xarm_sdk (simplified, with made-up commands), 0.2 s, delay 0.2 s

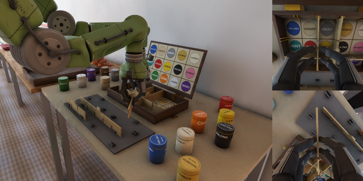R 393 -151 878, -3 1 -100, -67 74 2, 0, tips 18 -7 146, 18 8 146, -18 8 146, -18 -7 146. L 549 -7 856, 2 2 -100, -3 -100 -2, 16, tips 19 16 146, 18 -16 147, -18 -16 147, -18 16 146. Base. Camera -14 -642 1189, 60 70 -39, 76 -65 1
right.set_servo_cartesian([392.6, -150.5, 878.3, 178.6, -0.9, -137.7])
right.set_gripper_position(0)
right.move_thumb(18.5, -6.5, 145.8)
right.move_index(18.4, 7.6, 146.0)
right.move_middle(-18.4, 7.6, 146.0)
right.move_ring(-18.4, -6.5, 146.0)
left.set_servo_cartesian([548.8, -6.5, 855.7, -179.1, -1.1, -1.6])
left.set_gripper_position(110)
left.move_thumb(18.5, 16.1, 146.4)
left.move_index(18.4, -16.2, 146.8)
left.move_middle(-18.4, -15.6, 146.5)
left.move_ring(-18.4, 15.9, 146.2)
base.move(0.0, 0.0, 0.0)

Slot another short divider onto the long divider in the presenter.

right.set_servo_cartesian([444.9, -147.3, 878.5, 178.4, -1.0, -154.5])
right.move_thumb(18.4, 8.6, 137.7)
right.move_index(18.4, -14.9, 133.6)
right.move_middle(-18.4, -14.9, 133.3)
right.move_ring(-18.4, 15.1, 133.6)
left.set_servo_cartesian([499.8, 6.9, 869.0, -179.4, -0.8, 13.3])
left.set_gripper_position(120)
left.move_thumb(18.5, 16.6, 146.4)
left.move_index(18.4, -17.1, 146.8)
left.move_middle(-18.4, -16.5, 146.5)
left.move_ring(-18.4, 17.0, 146.2)
base.move(-0.2, 0.0, 0.0)
